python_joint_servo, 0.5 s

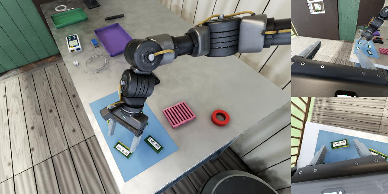R joints 67 21 -62 61 -69 -12 -125, 680 -127 61, 24 44 -87, 88 -48 0, 83. L joints 11 60 -35 134 4 -23 -142, 511 231 231, 83 -55 -7, -55 -79 -26, 110. Torso joints 786. Camera 563 71 581, 9 -59 -80, -99 -12 -3
right.servo_j([1.176, 0.368, -1.084, 1.064, -1.200, -0.215, -2.173])
right.gripper.move(0.083)
left.servo_j([0.198, 1.053, -0.611, 2.344, 0.077, -0.397, -2.478])
left.gripper.move(0.110)
torso.move(0.786)

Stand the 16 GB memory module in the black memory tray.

right.servo_j([1.167, 0.361, -1.090, 1.051, -1.181, -0.217, -2.186])
left.servo_j([0.199, 1.055, -0.611, 2.344, 0.076, -0.398, -2.477])
